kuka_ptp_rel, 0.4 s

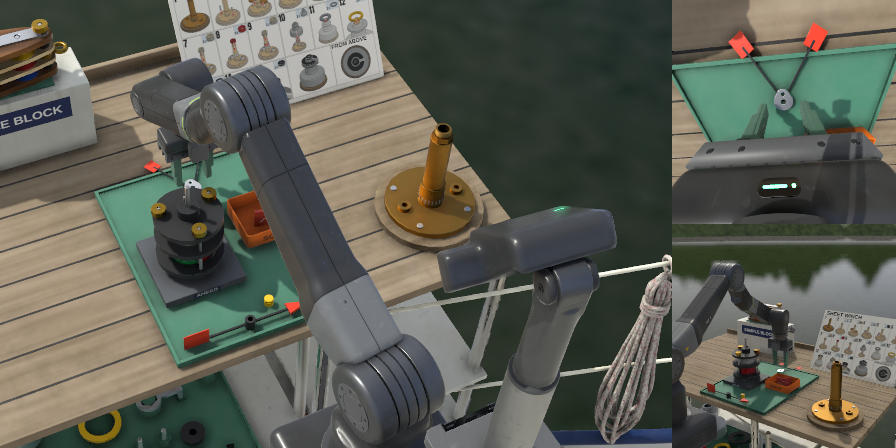R joints -7 67 51 0 61 7, 737 17 56, 0 0 -100, -1 -100 0, 46. Torso joints 522. Base. Camera -601 515 1580, 56 -34 -76, -46 -89 6

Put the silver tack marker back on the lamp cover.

PTP_REL {A1 -0.09, A2 1.83, A3 -0.14, A4 0.00, A5 -1.69, A6 0.10}
